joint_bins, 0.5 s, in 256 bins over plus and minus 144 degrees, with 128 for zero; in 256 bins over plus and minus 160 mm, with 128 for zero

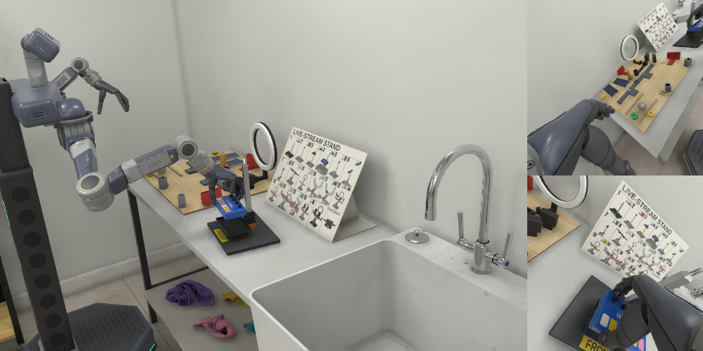R joints 92 69 -75 89 66 -66 2, 461 -519 120, 1 -1 -100, 98 -18 2, 66, tips 15 4 125, 23 85 125, 7 86 125, -10 42 56, -22 42 51. L joints 96 85 -54 110 112 -90 -2, 348 328 293, -8 -16 -98, -91 42 0, 96, tips 15 12 123, 21 -106 124, 4 -106 125, -12 -107 122, -28 -104 102. Torso joints 540. Base. Camera -235 -2038 828, 45 82 -36, 86 -51 -8

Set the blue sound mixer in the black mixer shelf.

128 126 127 125 127 130 124 138 128 128 128 128 128 128 128 128 128 128 128 128 128 128 128 128 128 128 128 128 128 128 255 128 128 128 128 128 128 128 128 128 128 128 128 128 128 128 128 128 128 128
